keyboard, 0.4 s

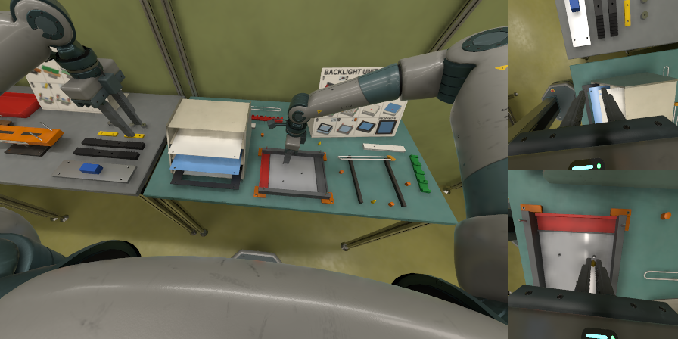R 141 594 433, 0 100 0, 20 0 98, 11. L -373 369 391, 0 100 0, 10 0 100, 40. Base. Head 6 57. Camera 636, 0 84 54, 100 0 0

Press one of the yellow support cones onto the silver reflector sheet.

R> a6 f6 w2 x4
